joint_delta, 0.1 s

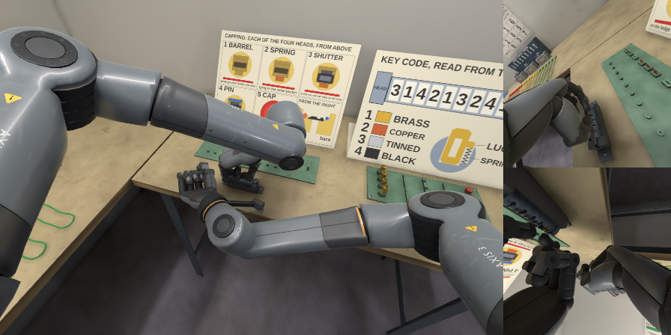R joints 64 25 -95 99 -37 -52 -42, 529 191 918, 81 37 46, 16 61 -78, 0, tips 38 63 102, 25 42 64, 6 40 65, -13 37 59. L joints 100 36 -103 101 93 -99 168, 540 86 854, 0 1 -100, -5 -100 -1, 2, tips 17 -33 108, 25 -58 109, 6 -44 74, -13 -40 66. Torso joints 566. Base. Head 6 46. Camera 130 8 1322, 69 7 -72, 10 -99 0

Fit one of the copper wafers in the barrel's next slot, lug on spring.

Rt499501499i500500499m500500500r500500500 L500500500500500500500504t500502500i500496500m500500501r500500501 B500500500
